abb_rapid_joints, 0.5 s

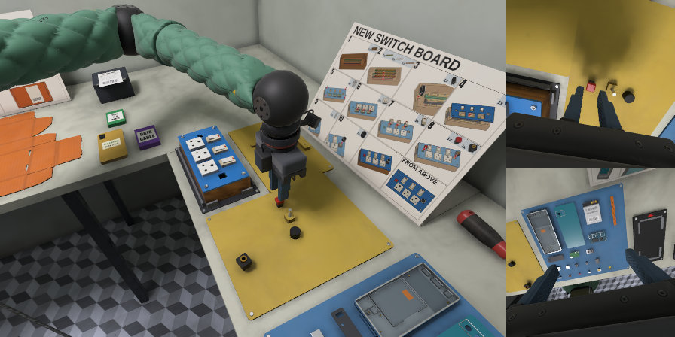R joints 93 60 -83 114 -85 98 -126, 703 -315 233, 0 0 -100, 0 -100 0, 110. L joints 80 44 -88 118 -99 89 -106, 662 118 54, 0 0 -100, 0 -100 0, 24. Torso joints 612. Base. Camera 459 -243 489, 28 69 -67, 90 -42 -6
T_ROB_R: MoveAbsJ [92.7,60.0,-83.1,113.6,-85.4,97.7,-125.9], vmax, fine, tool0;
T_ROB_R: g_MoveTo 110.0;
T_ROB_L: MoveAbsJ [79.5,43.6,-87.9,117.8,-99.4,89.0,-105.8], vmax, fine, tool0;
T_ROB_L: g_MoveTo 24.0;
Set_torso [612.0];
Set_base [0.0,0.0,0.0];

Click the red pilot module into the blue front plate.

T_ROB_L: MoveAbsJ [78.6,43.5,-88.4,117.4,-100.7,88.0,-106.0], vmax, fine, tool0;
Set_base [0.1,-0.1,0.0];
